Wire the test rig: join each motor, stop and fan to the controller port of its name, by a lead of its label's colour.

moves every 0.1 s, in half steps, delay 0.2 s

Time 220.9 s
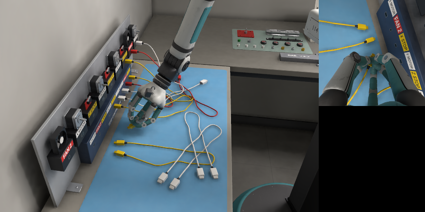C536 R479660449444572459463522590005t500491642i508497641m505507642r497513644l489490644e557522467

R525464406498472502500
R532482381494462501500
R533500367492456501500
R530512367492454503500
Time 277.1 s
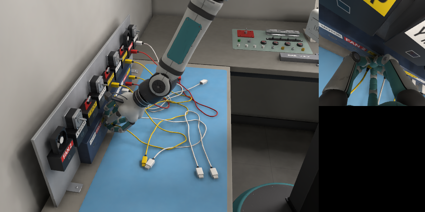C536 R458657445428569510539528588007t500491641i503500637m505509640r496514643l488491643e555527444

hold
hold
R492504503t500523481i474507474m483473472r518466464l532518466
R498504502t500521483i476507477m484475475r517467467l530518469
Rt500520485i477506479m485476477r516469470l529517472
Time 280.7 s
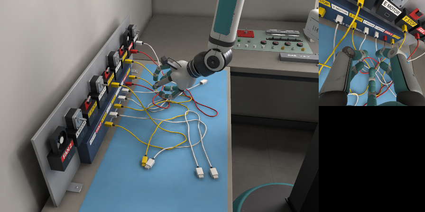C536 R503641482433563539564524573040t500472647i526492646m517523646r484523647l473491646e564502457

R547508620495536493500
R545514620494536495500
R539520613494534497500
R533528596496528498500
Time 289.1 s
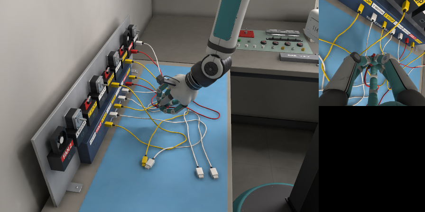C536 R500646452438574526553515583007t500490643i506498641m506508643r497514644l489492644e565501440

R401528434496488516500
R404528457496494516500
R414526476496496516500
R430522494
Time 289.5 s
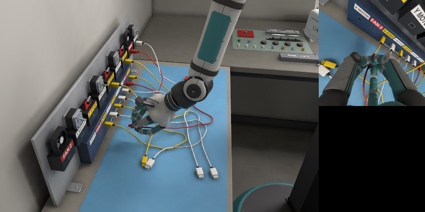C536 R480652433428567517540520589007t500490643i506498641m506508643r497514644l489492644e561514432

R447516504497500506500
R471506507
hold
hold
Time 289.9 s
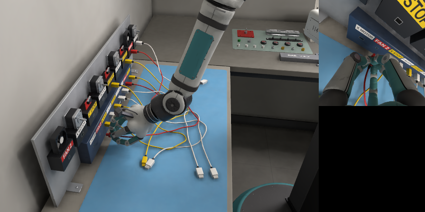C536 R464657430423562515537524589007t500490643i506498641m506508643r497514644l489492644e557527432

R502498504
hold
hold
R502498504
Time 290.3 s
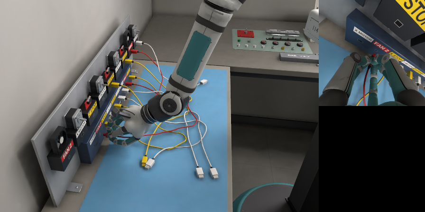C536 R463657430423562515537525589007t500490643i506498641m506508643r497514644l489492644e557528432

R501498506
hold
hold
hold
R496498504498500502500
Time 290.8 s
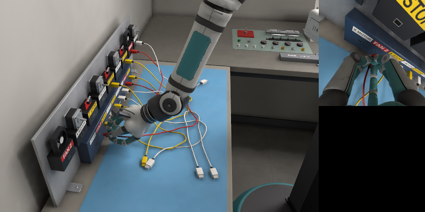C536 R463657431423562515537525589007t500490643i506498641m506508643r497514644l489492644e557528432

R489500505496500502500
R487500505496500502500
R490498503
R494498503
R496498504
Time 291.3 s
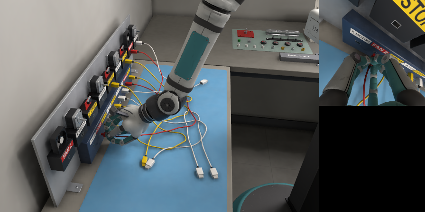C536 R460657431422561514537527589007t500490643i506498641m506508643r497514644l489492644e556529434

R494498503
R491498505
R492498503
hold
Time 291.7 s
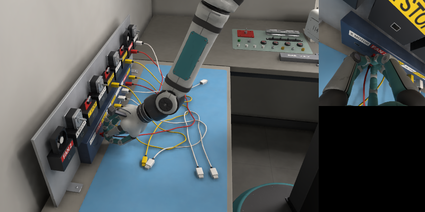C536 R459657431422561513537527589007t500490643i506498641m506508643r497514644l489492644e556529434

hold
R492498503t500520485i476508478m482476476r515471474l530515473
R487498505t500530473i465512459m476467456r521461454l540520453
R483498504t500532470i463512455m475466452r522460449l542520448
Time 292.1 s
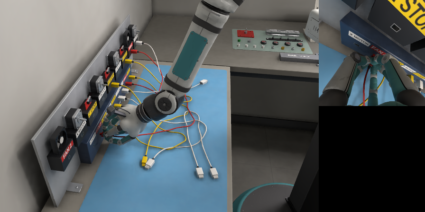C536 R459657431422562513537527589007t500490643i506498641m506508643r497514644l489492644e556530434

R479500506
R477500505l542521448
R473500505i465511457l541521448
R473500505
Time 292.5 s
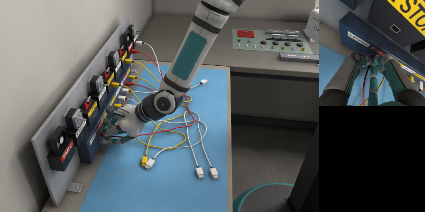C536 R458658432423562513537527589005t500492642i505499640m505508642r497513644l490492644e556531434

hold
hold
hold
R486500502t500528474i466510461m477466457r521462453l540521452
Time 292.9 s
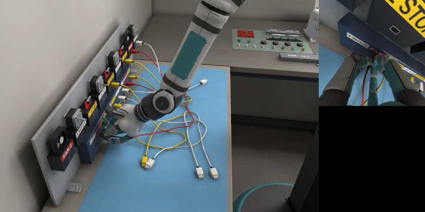C536 R458657432423562513537527589004t500492642i504499640m505508642r497513644l490491644e556531434

R494498501t500526478i469509466m478468462r520464459l538520458
R496498502t500524480i471509470m479470466r519465463l536519462
Rt500523482i472508472m480472469r518467466l534519465
Rt500522483i473508474m481473471r517468468l533518467
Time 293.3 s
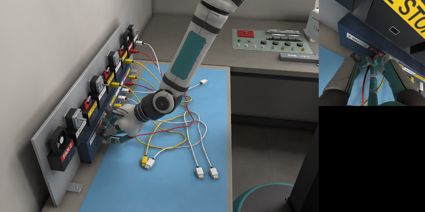C536 R458657432423562513537527589004t500492642i505499640m505508642r497513644l490491644e556530434

Rt500521483i474508475m481473472r516468469l532518468
R492498503t500525479i470509469m479470465r519465462l536520461
R487500505t500531469i464511454m475465450r523460447l542522445
R481500504t500532468i463511452m475464447r523459444l542523443
R477502505l542523442
R475502505i463511452
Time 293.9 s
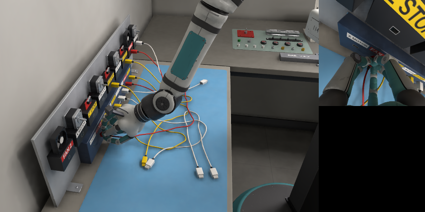C536 R458657432423562513537527589004t500492642i505499640m505508642r497513644l490491644e556531434

R473502505
R471502505
Rm475464447
hold
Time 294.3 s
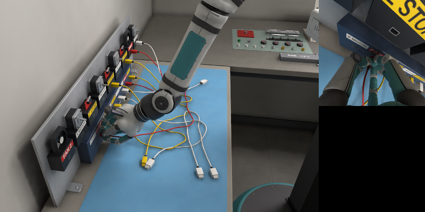C536 R457657432423562513537527589004t500492642i504499640m505508642r497513644l490491644e556531434

hold
R483502504t500528474i466510460m476466456r522461453l540522451
R492500503t500526477i469509465m478468461r520463458l538521457
R494500503t500524480i471509470m479470466r519465463l536520462
R494500503t500523481i472508472m480471468r518466465l534519464
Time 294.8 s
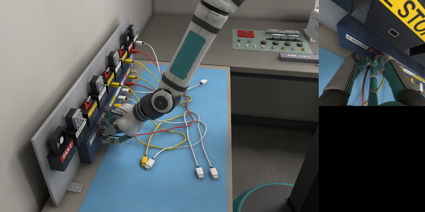C536 R457657432423562513537527589004t500492642i504499640m505508642r497513644l490491644e556531434

Rt500522483i473508474m481472471r517467468l533519467
Rt500521484i474508475m481473472r517468469l532518468
Rt500519486i477507479m483476476r515471473l530517472
R494500503t500514490i483505486m487481483r511476481l524515480
R496500504t500510493i487504491m490485488r508480486l519513485
R498500504t500508495i490503493m491487491r506482489l516512488
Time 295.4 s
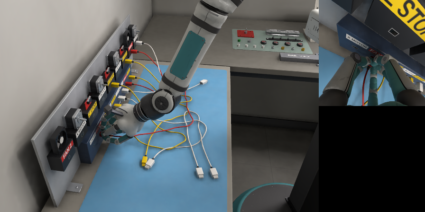C536 R457657432422562513537527589005t500492642i505499640m505508642r497513644l490491644e556531434

R500500504500500502500t500507496i493502495m493489493r505484491l514511490
R502500504501500512500t500506497i494502496m494491494r504486492l512510492
R502502504504500521500t500505497i495501497m494492494r503487493l511510492
R502504502505500527500t500504498i496501498m495493495r502488494l510509493
R502502502503500529500t500503499i497501499m496495497r502492496l507506496
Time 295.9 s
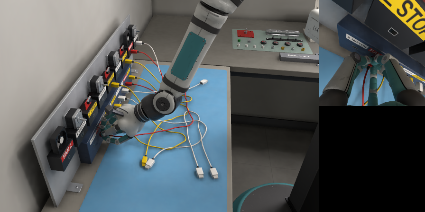C536 R457657432420559514536528589007t500490643i506498641m506508643r496514644l489491645e556531434

R504500502503500525500t500501499i499501499m499498499r501497499l503502499
R508498501504500521500t500500499i500500499m500500499r500500499l501500500
R512496501502500514500t500499500i502500500m500501500r499500500l499501500
R516494500t500497501i505499503m501503501r496500501l498503500
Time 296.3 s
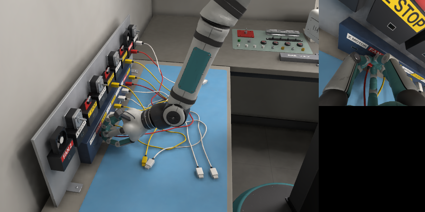C536 R458657432411543515530532590009t500489645i507497642m507509644r496514645l488490646e555537432

R520490500t500493502i510497504m504506502r494503501l495502500
R528488499t500496501i507498503m502503501r496500500l498503499
R542480501500500498500t500494501i508497502m504505501r495503501l494501500
R560472507500504496500t500493500i509497501m505506500r494505500l492500500
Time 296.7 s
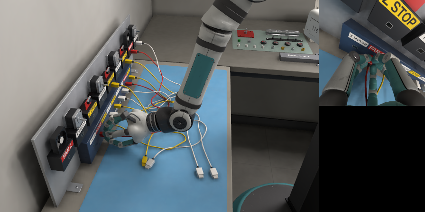C536 R460656432409537515528532590016t500484645i512496644m509513645r492516646l485491646e555538431

R580464525503512490500t500490501i511496501m506509501r493508501l490498501
R593462547504520486500t500489501i512496501m507510501r493509501l489497501
R599464568506530487500t500492500r495506500
R597470584508540487500m503504500r497503500l495499500
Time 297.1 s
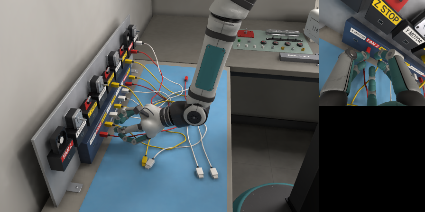C536 R473651433411541519533530589033t500476646i522493646m514519646r486520646l477492646e558528429

R592478593507550489500
R585484598507556491500
R581490604507564493500
R576492605504570496500
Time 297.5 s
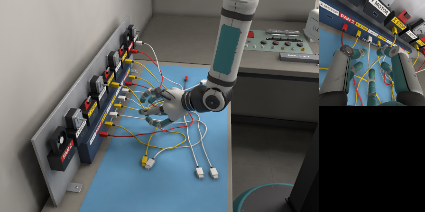C536 R496644453426548548563522575048t500468646i531490647m519526647r481526647l469490647e562514429

R570496605502572498500
R565498602500574500500
R559500599496574502500
R555502595494574503500
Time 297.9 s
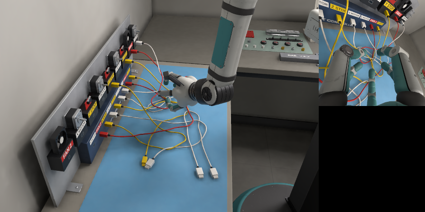C536 R511643473454548575589518542049t500468646i531490647m519526647r481526647l469490647e561513432

R550504594491574505500
R548508594489574507500
R546510594489574507500
R548512594487572509500
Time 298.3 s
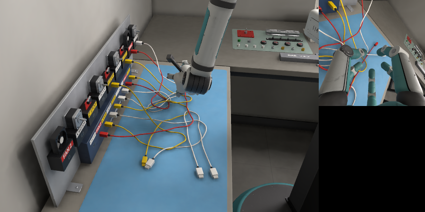C536 R524643493498551586597521490049t500468646i531490647m519526647r481526647l469490647e559515443

R547514598487570511500
R547518600489566511500
R544526592489556509500
R537532577491546509500
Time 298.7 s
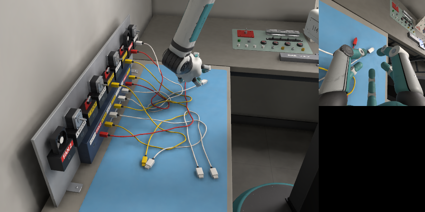C536 R535646513538560571576524439049t500468646i531490647m519526647r481526647l469490647e558518463

R526536555495530507500
R516536534500516504500
R508522515500506502500
R504506502
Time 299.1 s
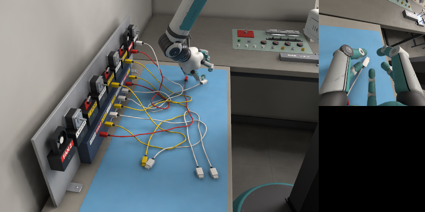C536 R543654530555567550549523416049t500468646i531490647m519526647r481526647l469490647e560525481

R502498498
hold
hold
hold
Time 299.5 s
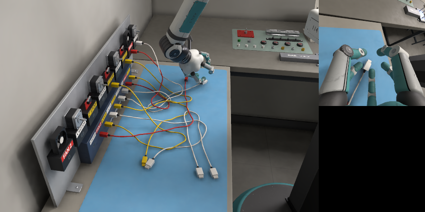C536 R544657531556567548546523414049t500468646i531490647m519526647r481526647l469490647e560528483

R502498498
R502496496
hold
R500498498
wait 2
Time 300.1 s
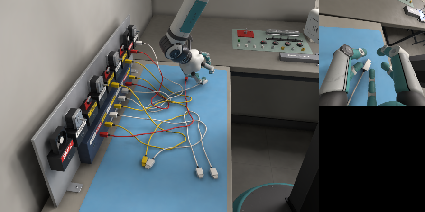C536 R544657531556567549547523415049t500468646i531490647m519526647r481526647l469490647e560527482

R507508495500502500500
R511518491
R511522493
R506522499
R502522500
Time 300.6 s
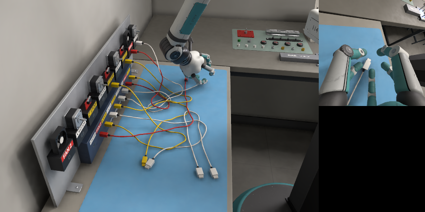C536 R545659530556567548546523414049t500468646i531490647m519526647r481526647l469490647e559530482

R502518500t500501500i498501500m499499500r501499500l502501500
R500512498t500505500i494502500m497496500r503496500l505502500
R500508498t500508500i491503500m495493500r504493500l507503500
R502508498t500510501i489503500m494491500r504491501l508505501
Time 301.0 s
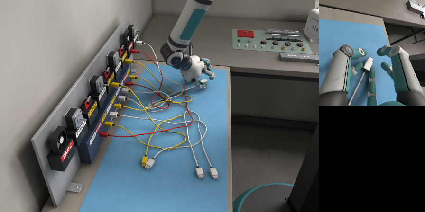C536 R546663530556567548546523414048t500468646i531490647m519526647r483526646l471490646e559533482

R502506498t500511500i489504499m493490499r504490500l509505500
R502504498t500511500i494502500m493491500r500497501l502503501
R502504498t500505500i494502500m497496500r496501500l496502500
R502504498i498501499m498498499r497499499l498503499
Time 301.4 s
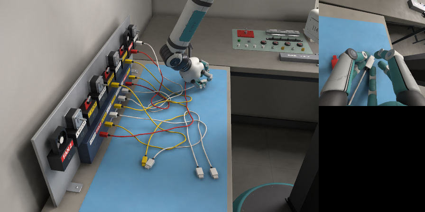C536 R545665529556567548546523414025t500481647i518494647m512516647r490519647l481490647e558535482

R500506498t500504497i492503495m496494495r503489496l509507496
Rt500512492i482506488m490486489r510481489l519510489
R502504498t500519487i475508481m485479481r514473481l527514481
Rt500517488i477507482m486481482r513473479l526516479
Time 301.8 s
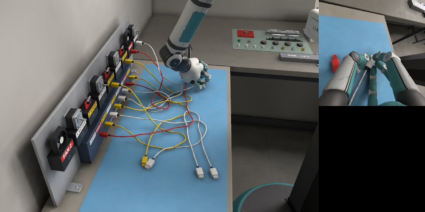C536 R544666529556567548546523414014t500487645i512496644m507510644r494518645l484490645e558536482

Rt500514490i480506484m487481483r511474481l524517481
R502496500
R502490500r510475481
R502482500
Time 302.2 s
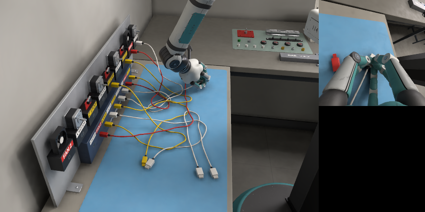C536 R545666529556567548546523414007t500490643i507498641m506509643r497515644l488488644e558536482

R502474500
R502470500
R502472498
R502482498
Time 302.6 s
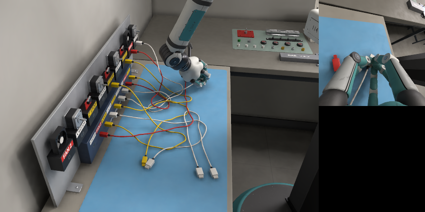C536 R545663529556567548546523414007t500491642i507498641m505508642r497515644l489488644e558533482

Rr511475481
hold
hold
hold
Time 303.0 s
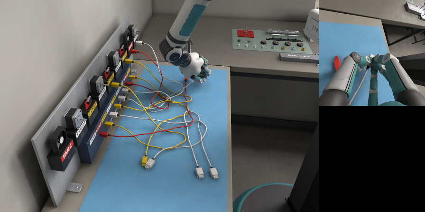C536 R544659529556567548546523414007t500491642i507498641m505508642r497515644l489488644e559529481

R495468491504486496500
R486438480509468495500
R474430465513450493500
R465440454515436490500
R460452449516428488500
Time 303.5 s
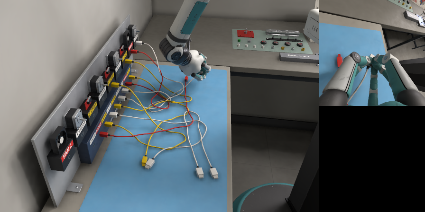C536 R543653527552565556556524421007t500491642i507498641m505508642r497515644l489488644e559524477

R459462451514426487500
R457470455511426489500
R455474457509426491500
R452478458507424493500
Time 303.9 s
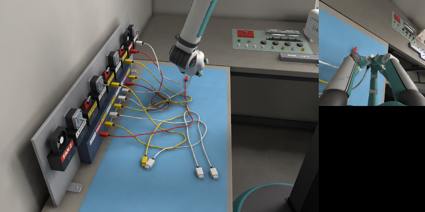C536 R532641517515553583592524468007t500491642i507498641m505508642r497515644l489488644e560512460

R448480458503424494500
R444482459498426498500
R440484461496428500500
R434486462494430501500
